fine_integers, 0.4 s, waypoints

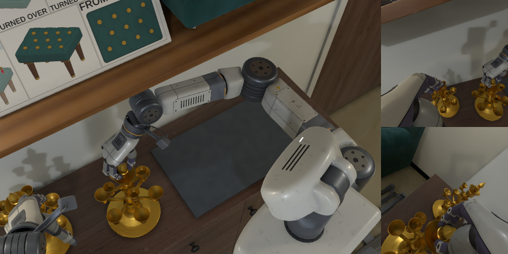R 515 131 296, 0 0 -100, 9 100 0, 20, tips 15 30 124, 24 65 125, 6 64 124, -9 40 62, -21 39 56. L 400 360 521, 0 -34 -94, -100 0 0, 96, tips 15 12 123, 21 -106 124, 4 -106 125, -13 -107 122, -28 -104 102. Base. Camera -28 391 1351, 41 -39 -83, -68 -73 1
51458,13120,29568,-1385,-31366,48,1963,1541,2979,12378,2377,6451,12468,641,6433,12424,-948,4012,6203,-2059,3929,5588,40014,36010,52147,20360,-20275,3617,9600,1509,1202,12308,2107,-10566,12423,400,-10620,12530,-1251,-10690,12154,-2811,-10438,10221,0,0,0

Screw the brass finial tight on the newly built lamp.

51480,13118,29574,-12647,-28778,113,506,1617,4506,11977,2278,5873,12296,551,5761,12252,-943,4013,5775,-2057,3986,5277,40022,36112,52095,20360,-20272,3616,9600,1509,1202,12308,2107,-10566,12423,400,-10619,12530,-1251,-10691,12154,-2811,-10437,10222,2,10,1
